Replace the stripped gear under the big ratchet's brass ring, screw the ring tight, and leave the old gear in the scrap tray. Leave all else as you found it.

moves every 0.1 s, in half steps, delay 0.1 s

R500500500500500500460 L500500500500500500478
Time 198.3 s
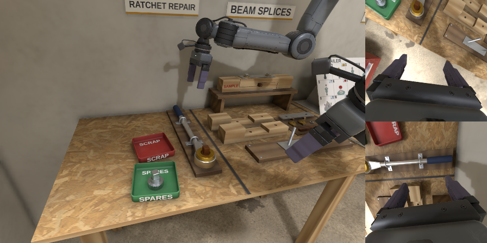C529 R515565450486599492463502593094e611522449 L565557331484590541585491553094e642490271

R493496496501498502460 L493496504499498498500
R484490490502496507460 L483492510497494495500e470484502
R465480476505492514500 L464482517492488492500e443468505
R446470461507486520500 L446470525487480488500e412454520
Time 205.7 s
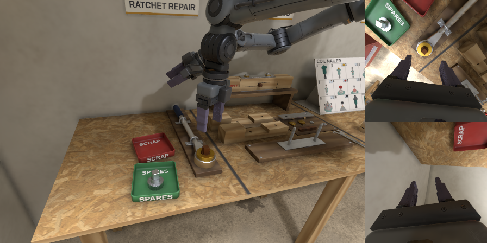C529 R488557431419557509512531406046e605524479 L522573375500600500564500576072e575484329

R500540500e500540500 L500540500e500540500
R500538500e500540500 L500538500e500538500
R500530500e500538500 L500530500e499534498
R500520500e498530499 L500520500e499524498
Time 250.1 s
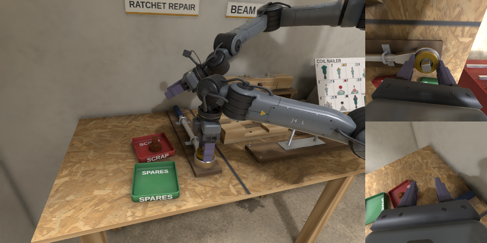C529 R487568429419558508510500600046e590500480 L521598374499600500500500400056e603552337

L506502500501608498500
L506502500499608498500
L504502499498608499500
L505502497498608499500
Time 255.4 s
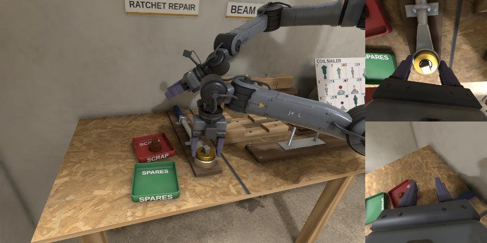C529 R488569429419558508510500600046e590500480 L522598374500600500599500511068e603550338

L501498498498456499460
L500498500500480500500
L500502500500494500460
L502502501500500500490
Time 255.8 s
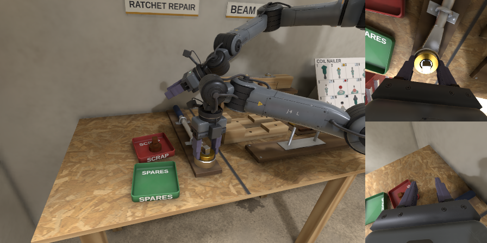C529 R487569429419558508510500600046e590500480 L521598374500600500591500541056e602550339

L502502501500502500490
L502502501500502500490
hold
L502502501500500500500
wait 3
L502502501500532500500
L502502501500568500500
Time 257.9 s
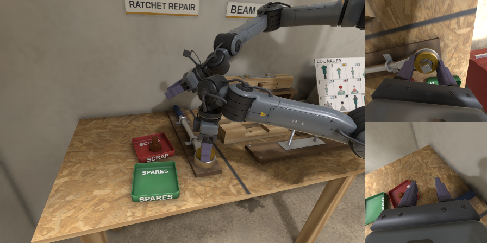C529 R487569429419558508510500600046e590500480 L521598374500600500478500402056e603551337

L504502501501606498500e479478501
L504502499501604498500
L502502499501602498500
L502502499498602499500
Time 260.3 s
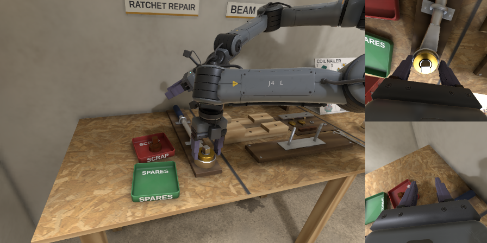C529 R488569429419558508510500600046e590500480 L522599374500600500595500532068e582524332

hold
hold
L500500500500466500500
L500500500500432500500
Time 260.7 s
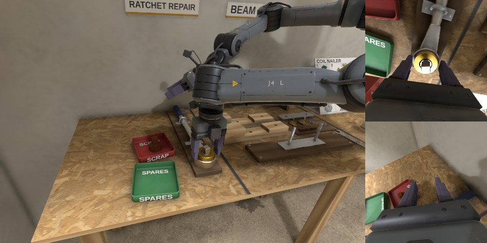C529 R488569429419558508510500600046e590500480 L522599374500600500594500535068e582524332

L500500500500410500500e508516502
L499500502500400500500
L502502501500396500500
L500500500498396499500
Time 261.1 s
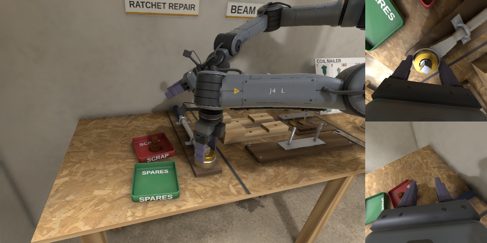C529 R488569429419558508510500600046e590500480 L522599374500600500549499587068e583526332

L500500500498394499500e511520505
L500500500500394500500
L500502500500396500500
L500500500500396500500
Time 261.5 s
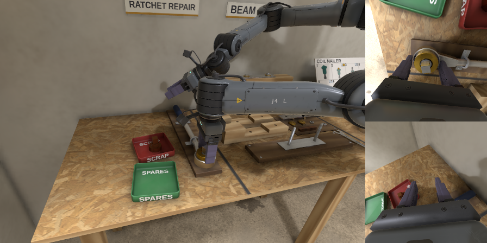C529 R488569429419558508510500600046e590500480 L522599374500600500471500596068e586531333

L500500500500394500500e524534511
L500500500498394499500
L502502501498396499500
L500500500499396502500
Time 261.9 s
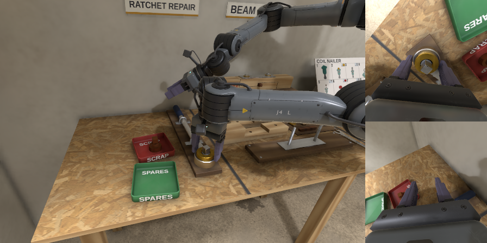C529 R488569429419558508510500600046e590500480 L522599374501600500411501546068e590537334

L501500498499394502500
L500500500500396500500
L499500502500396500500
L500500500498396499500
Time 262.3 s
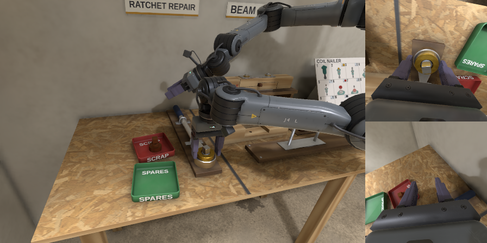C529 R488569429419558508510500600046e590500480 L522599374500600500405500467068e597545337

L500502500500396500500
L500500500499396502500
L500500500500396500500
L500500500500396500500
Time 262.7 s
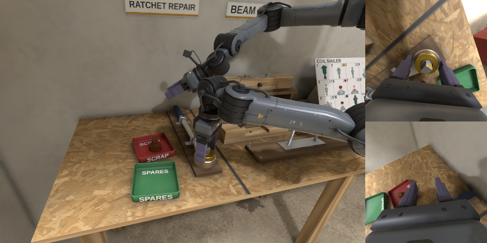C529 R488569429419558508510500600046e590500480 L522599374500600500458500409068e601550337

L498500499498396499500
L500500500498396499500
L500500500499396502500
L500500500499400502460
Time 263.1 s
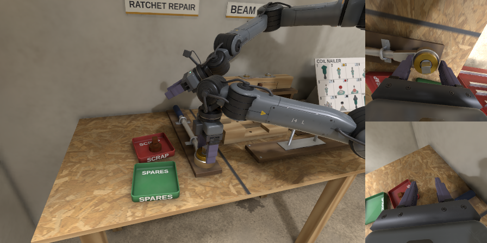C529 R488569429419558508510500600046e590500480 L522599374501600500536500407068e603551337

L500500500500426500460
L500500500500458500460
L500500500500482500500
L500500500500494500460
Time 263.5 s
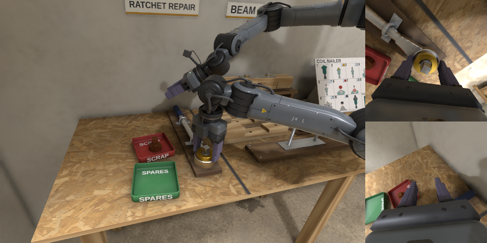C529 R488569429419558508510500600046e590500480 L522599374500600500575500433058e604552337

L501500498500500500490
L501500498500500500490
L501500498500500500490
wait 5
L501500498500528500500
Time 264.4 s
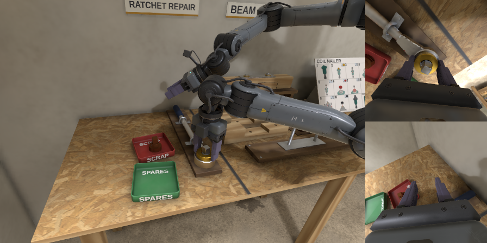C529 R488569429419558508510500600046e590500480 L522599374500600500576500435056e604552337

L501500498500558500500
L501500498500580500500
L501500498500596500500
L501500498500604500500
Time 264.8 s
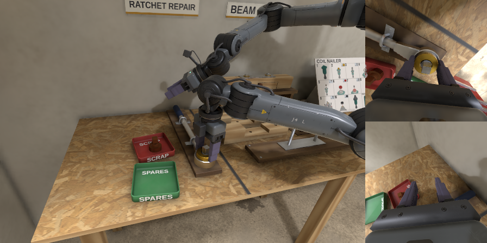C529 R488569429419558508510500600046e590500480 L522599374500600500547500412056e604552337

L500500500500606500500
L500500500500606500500
L500500500500606500500
L500500500500606500500e479480501
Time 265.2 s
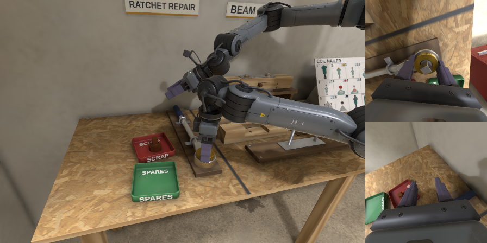C529 R488569429419558508510500600046e590500480 L522599374500600500470500405056e603551337

L499500502500604500500
L499500502500604500500
L501500502500604500500
L501500502500604500500
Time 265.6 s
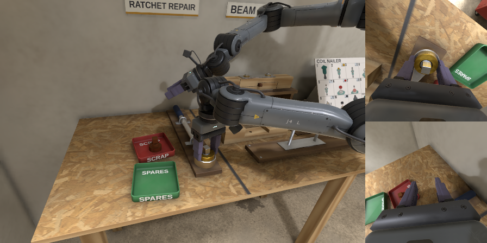C529 R487569429419558508510500600046e590500480 L522599374500600500411500455056e598546337

L501500502500602500500
L501500502500602500500
L503500503501604498500
L503500503501604498500
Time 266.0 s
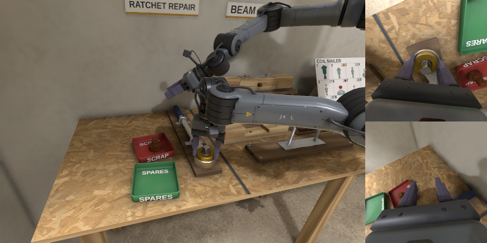C529 R487569429419558508510500600046e590500480 L521599374500600500405500532056e592540335

L503500503500604500500
L504500501500604500500
L504500501500602500500
L504500501499602498500
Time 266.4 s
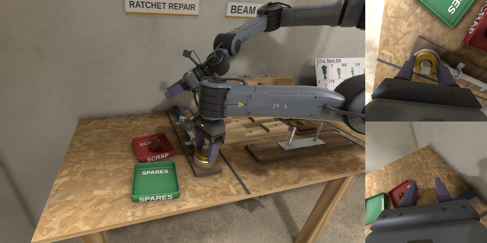C529 R487568429419557508510500600046e590500480 L521599374500600500457500590056e587533333

L504500501499604498500
L504500501500604500500
L504500499500604500500
L504500499498604499500e496488501
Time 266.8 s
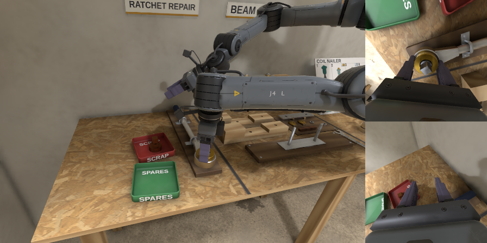C529 R487569429419557508510500600046e590500480 L521599374500600500534500594056e584527332

L504500499498602499500
L504500499498598499500
L504502499498594499500
L504502499500586500500
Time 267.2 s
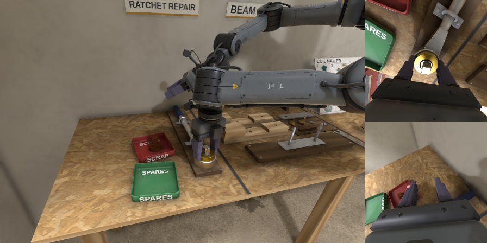C529 R487568429419558508510500600046e590500480 L521599374500600500590500544056e582524332

L502502499500574500500
L502502499500556500500
L502502499500540500500
L504500501500536500500
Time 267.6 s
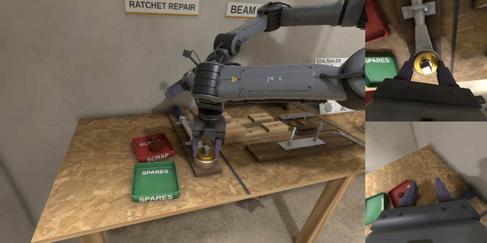C529 R487569429419558508510500600046e590500480 L521599374500600500600500491057e582522332

L504500501500536500500
L503500503500532500500
L502502501500520500500
L502502501500510500500
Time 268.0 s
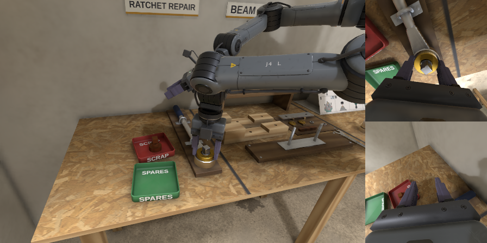C529 R487569429419557508510500600046e590500480 L521599374500600500595500468058e580517333

hold
hold
L501500502500516500500
L501500502500532500500
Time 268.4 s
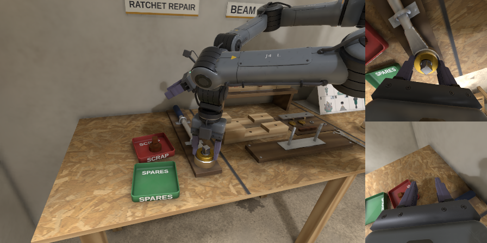C529 R487569429419558508510500600046e590500480 L521599374500600500593500464058e580515334

L501500502500540500500
L499500502500544500500
L500500500500542500500
L502500499500528500500
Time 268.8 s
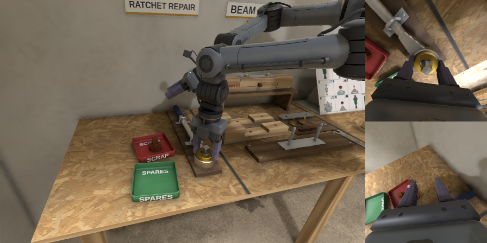C529 R488569429419558508510500600046e590500480 L522599374500600500581500442057e578508334

L502502499500514500500
hold
hold
L502502501500504500519
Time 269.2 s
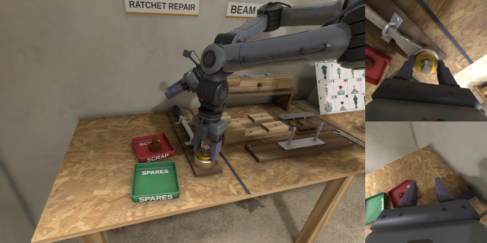C529 R487569429419558508510500600046e590500480 L521599374500600500574500433058e577505333

hold
hold
hold
hold
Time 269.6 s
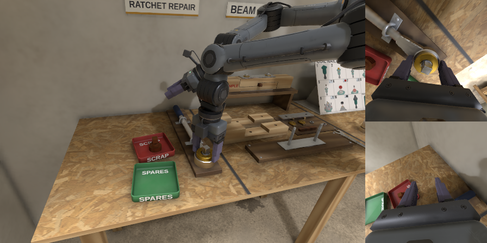C529 R487569429419558508510500600046e590500480 L522599374500600500573500432074e577505333

hold
L498496499
L498490499503498505500
L496484501505498512500e485474446
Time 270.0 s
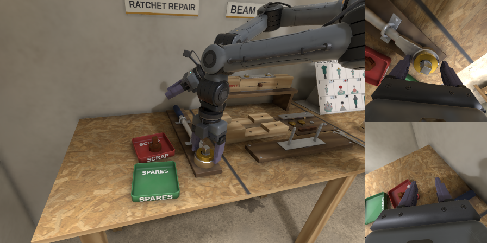C529 R488569429419558508510500600046e590500480 L522599374500600500573500432077e577505333

L494474498507498519500e485466426
L498464499512498526500e485466409
L500458500515498531500
L507458498516498531500
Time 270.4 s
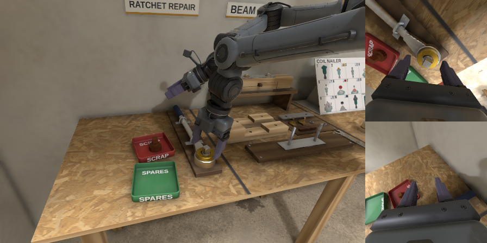C529 R487568429419558508510500600046e590500480 L521592374483598507573517433077e574498317

L516460496516500531500
L525460490515502531500
L530460489515500531500
L530462489513500528500
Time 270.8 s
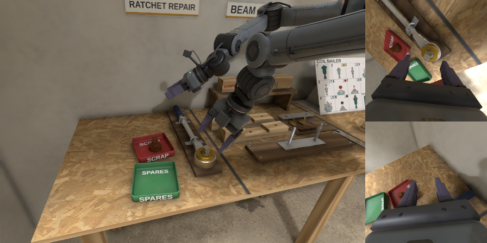C529 R488569429419558508510500600046e590500480 L525583372460590518566542437077e575494297

L523474490509500521500
L514484493505500512500
L507494498503500505500
L502498501
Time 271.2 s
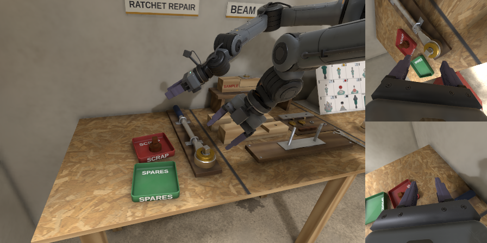C529 R488569429419558508510500600046e590500480 L529578371448582523559554440077e578493286

hold
hold
hold
hold
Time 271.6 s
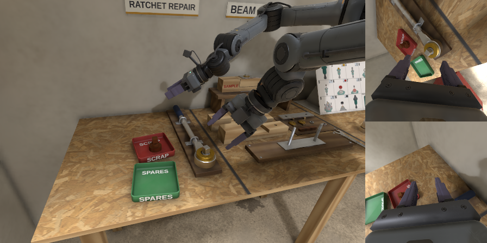C529 R488569429419558508510500600046e590500480 L529578371448582523559554440077e578493285

hold
hold
hold
hold
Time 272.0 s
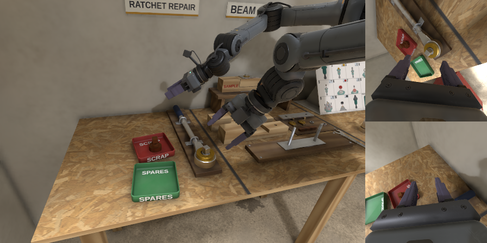C529 R488569429419558508510500600046e590500480 L529578371448582523559554440077e578493285

done
